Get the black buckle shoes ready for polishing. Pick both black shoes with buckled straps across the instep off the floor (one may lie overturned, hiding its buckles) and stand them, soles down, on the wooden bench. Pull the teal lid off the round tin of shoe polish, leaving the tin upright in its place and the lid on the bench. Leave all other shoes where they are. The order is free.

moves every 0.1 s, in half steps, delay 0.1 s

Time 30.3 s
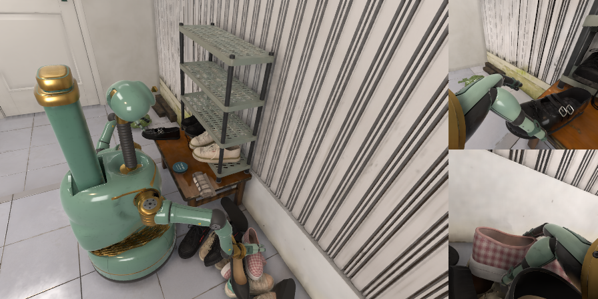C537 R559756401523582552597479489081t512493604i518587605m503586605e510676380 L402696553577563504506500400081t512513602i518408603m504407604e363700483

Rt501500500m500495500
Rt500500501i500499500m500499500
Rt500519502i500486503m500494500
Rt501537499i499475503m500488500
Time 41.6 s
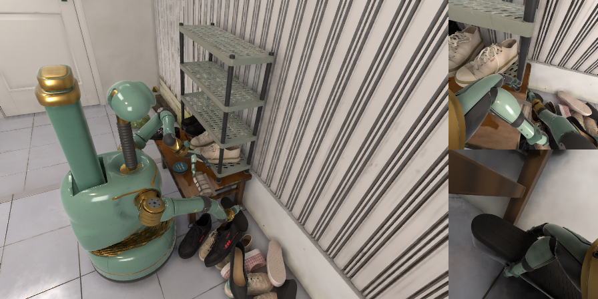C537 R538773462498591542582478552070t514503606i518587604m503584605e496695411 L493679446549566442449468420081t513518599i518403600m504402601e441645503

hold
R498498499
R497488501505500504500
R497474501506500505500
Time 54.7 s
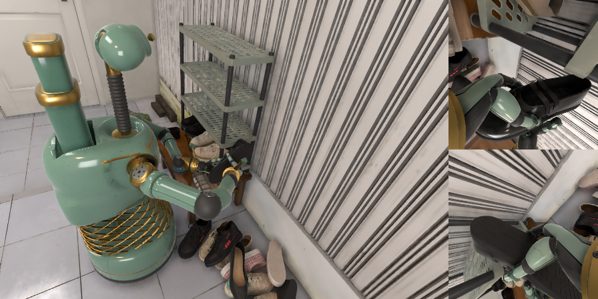C537 R525659443478496597556581517081t512495605i518593603m503588606e500621351 L516665442580445474442419492067t513495605i518418605m504414605e440668494

Rt501492496i500506495
Rt500498499i500506495
R498498499t500501501i500500499m500501500
R500498496i500498501
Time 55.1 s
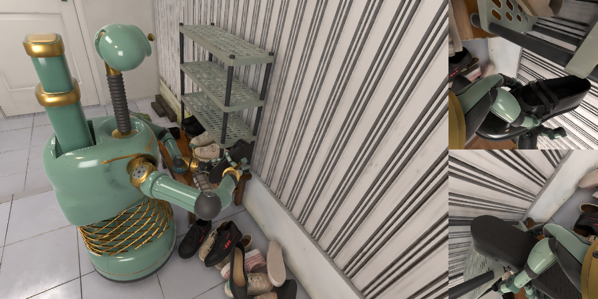C537 R525659443478496597556581517081t513483599i518598599m504595602e500621351 L516665442580445474442419492067t513495605i518418605m504414605e440668494

R500500491
R502500486i500498501
R503500479i500499501 L494502499503502499500
R504500471 L487504501508502497500
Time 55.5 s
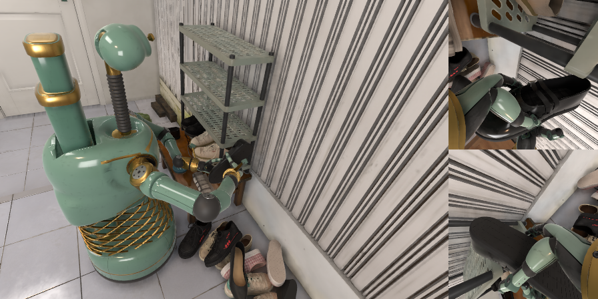C537 R525659441478496597556581517081t513484600i518596600m504596602e499621349 L516665442580445474442419492067t513495605i518418605m504414605e440668494

R504500467 L474510499517504497500
R506502463501500498500 L460516497526506496500e476504515
R499506464502500496500 L451520498530508496500
R488510473501498492500 L445522500533508495500
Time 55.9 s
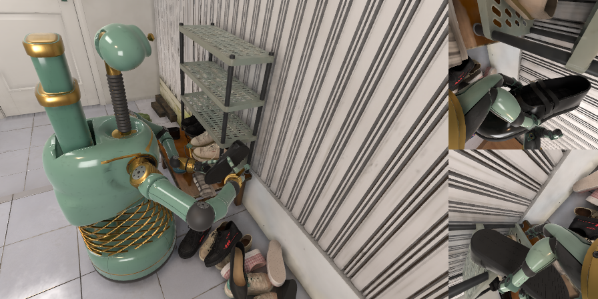C537 R527659434478495597556581517081t513484600i518595601m504596602e495624344 L511668441578448465440422484067t513495605i518418605m504414605e437668497

R477516488503496488500 L441522504536508494500
R467520505504496486500 L438522511535506496500
R461520518505494485500 L435524519535504496500
R459520523505494485500 L429526527537504497500
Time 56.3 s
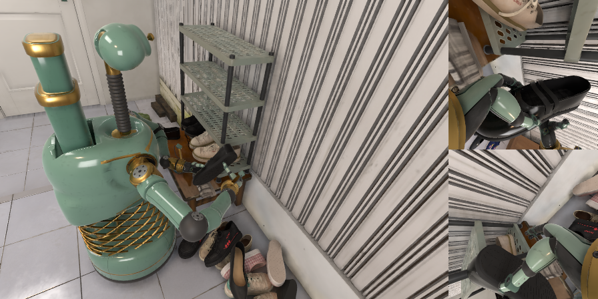C537 R523663431475495597562576520081t513484600i518595601m504596602e492629340 L498673442574457448437430468067t513495605i518418605m504414605e429667502

R459522523505494485500 L424526538536502499500
R460522521505494485500 L418526546536498499500
R462522522505496485500 L416526554533496500500
R462522522505496485500 L417524562532494501500
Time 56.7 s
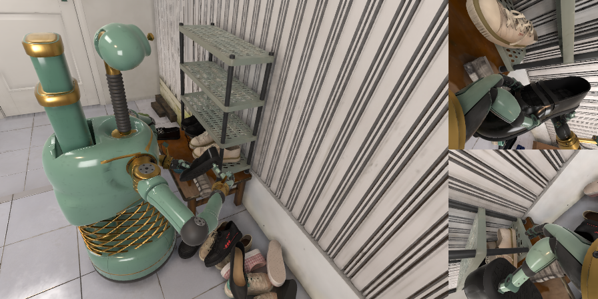C537 R514668436470495595570567526081t513484600i518595601m504596602e493635341 L481679449573472438436441451067t513495605i518418605m504414605e416663510

R460524521505494485500 L418522566530492502500e415456519
R460524521505494485500 L418522566529490504500e415450514
R460522521507494485500 L419520569527488508500t506454486i499534497m499517500
R460522521507494485500 L421518572526486510500
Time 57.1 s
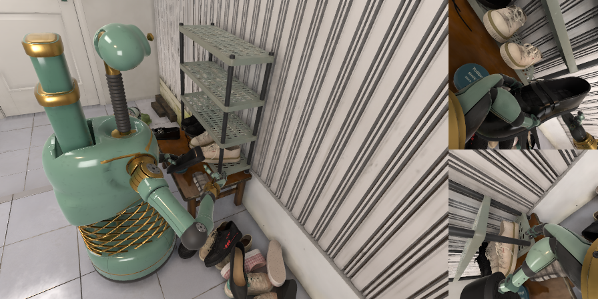C537 R505673441466495594576557530081t513484600i518595601m504596602e493644343 L463685463577489437440453435067t512495605i518418605m504414605e397653515

R460524521505496485500 L423518573527484512500
R462524522505496485500 L425516574527484514500
R462524522505494485500 L429516575526482516500
R460524521505494485500 L431514574526480516500
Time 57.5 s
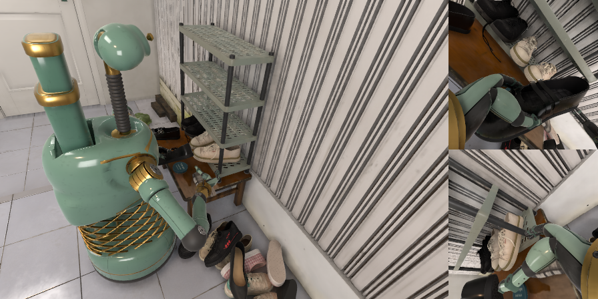C537 R497678446462495593581546536081t513484600i518595601m504596602e493653347 L447689479583508445452463421067t514495605i518418605m503414605e384639515

R461524520505494485500 L437514572525480518500
R462524520505494485500 L444514571524480520500
R462524522505494485500 L450516572521480521500e487468490
R462524522505496485500 L455516570521480521500
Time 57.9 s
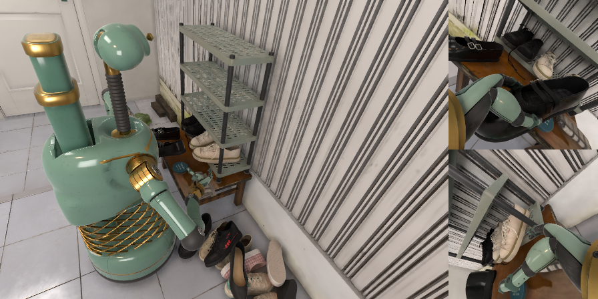C537 R488683451458496591584535541081t513484600i518595601m504596602e491661351 L433693496587529461468473409067t515495605i518418605m503414605e376629511

R462524520505496485500 L461514568521478521500
R461526520505494485500 L469514569521478521500t502454486m501516500
R462526520507494485500 L475516570521478522500
R465524519507494485500 L481516571519478522500
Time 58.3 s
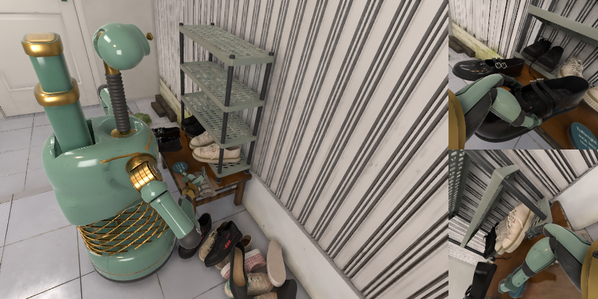C537 R479688456454498589586523545081t513484600i518595601m504596602e488668357 L425698511586547480486484402067t514495605i518418605m503414605e374625509

R468522517504496486500 L492518567519478522500
R472520514502496490500 L503520563518480519500
R477516512501496492500 L514524546511484514500
R482512510503498493500 L526528525506492507500
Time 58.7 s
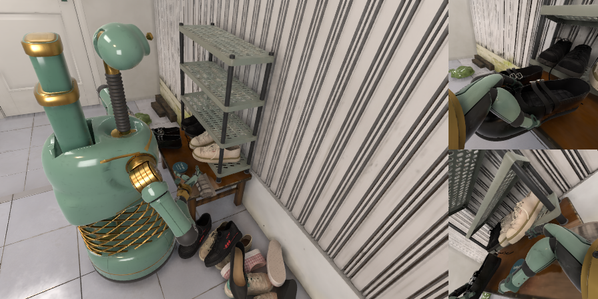C537 R472693460451499587586513549081t513484600i518595601m504596602e485673362 L423702526579562500502497400067t512495605i518418605m504414605e374626510

R488508508502498495500 L528528510
R492506503 L520520505502498501500t506453486
R496504500501500498500 L509510500t502475497i499517501m500508501
L504508500t498500500i500501500m500499500
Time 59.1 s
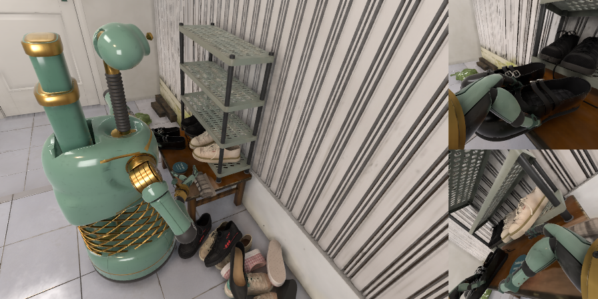C537 R469695462450500586586509550081t513484600i518595601m504596602e484675365 L428708530577564504506499400067t514496605i518418605m504414605e378632513

Lt497501500i500499500m500498500
R500500500 Lt497502500i500498500m500497500
Lt498503500i500498500m500497499
Lt499510500i500494499m500493497
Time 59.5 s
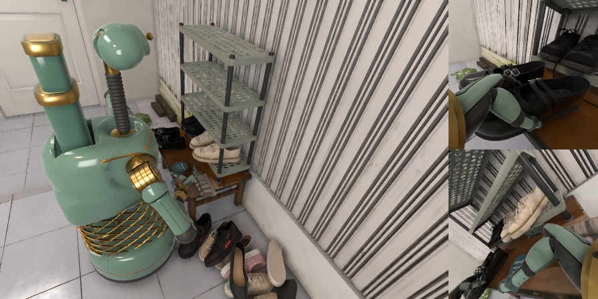C537 R469696462450500587586508550081t513484600i518595601m504596602e484676365 L428709530576564504506499400073t513499604i518415605m504412605e379633513

Lt500515497i500490496m500486492
L498498499i500494497m499486492
Lt501506498i500500499m499488493
Lm499493495
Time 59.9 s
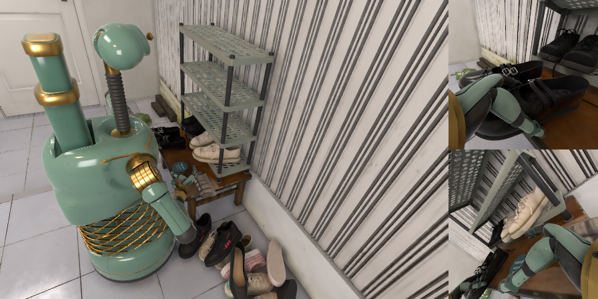C537 R469695462450500587586508550081t513484600i518595601m504596602e484676365 L429709530576564504506499400081t512512602i518408603m504401599e379633513

L494494499t500503498i500496497m500493494
L486486498t500503498i500494496m500495496
L470472498i500494497
L451454498i500496497m500502502
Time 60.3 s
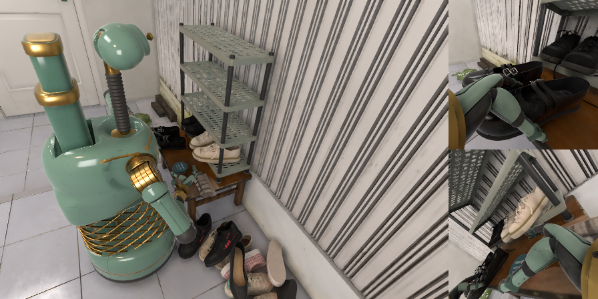C537 R469695462450500587586508550081t513484600i518595601m504596602e484676365 L427707530576564505506500400081t513515600i518409603m503392593e378631512

L457444503501504507500i500497498m500508506
L486444511500510520500i500497498m500510508e475430463
L518454519500512529500i500497498m500510507
L540468523500514533500t502500500i500497498
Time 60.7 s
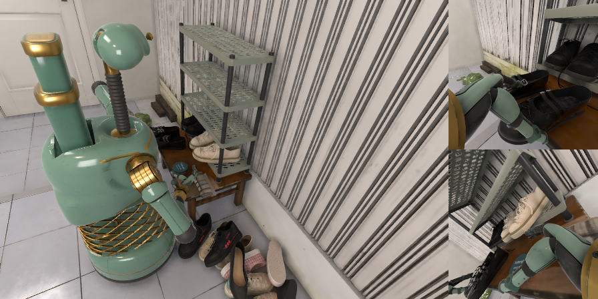C537 R469695462450500587586508550081t513484600i518595601m504596602e484676365 L419697531572570502503500400081t513517600i518408603m503398598e371618505

L552476521500512533500i500497498
L554480516502506534500t500501500i500497498
L555484509501502536500t499500500i500497498
L556488503501496536500i500497498e566482534
